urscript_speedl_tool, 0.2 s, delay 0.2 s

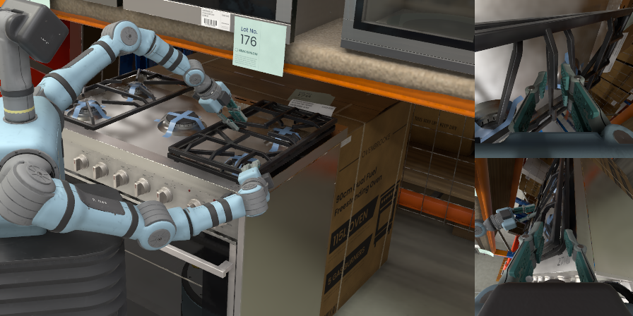R 79 783 1522, 6 21 98, 45 87 -21, 35. L 27 771 1850, 56 76 33, 44 -61 66, 24. Camera 1719, 2 44 90, 100 -4 0

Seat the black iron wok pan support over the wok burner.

speedl(in_tool([-0.001, 0.000, 0.009, 0.00, 0.00, 0.00]), a=5) # right
rq_move(181) # right
speedl(in_tool([-0.002, -0.001, 0.007, 0.00, 0.00, 0.00]), a=5) # left
rq_move(205) # left
